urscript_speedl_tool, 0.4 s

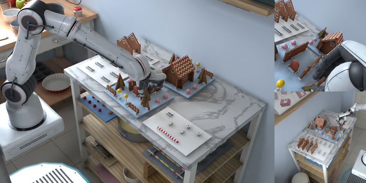R 44 918 1207, -6 98 17, 54 -11 84, 15, tips 22 46 176, 32 79 176, 9 86 178, -15 61 79, -31 60 72. Base. Camera 1031, 1 61 79, 100 -1 0

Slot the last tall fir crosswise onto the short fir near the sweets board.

speedl(in_tool([-0.002, -0.003, 0.022, 0.00, 0.00, 0.00]), a=5)
rq_move(254)
set_thumb([0.000, 0.000, 0.000])
set_index([0.000, 0.000, 0.000])
set_middle([0.000, 0.000, 0.000])
set_ring([0.000, 0.000, 0.000])
set_little([0.000, 0.000, 0.000])
set_base([0.000, 0.000, 0.000])
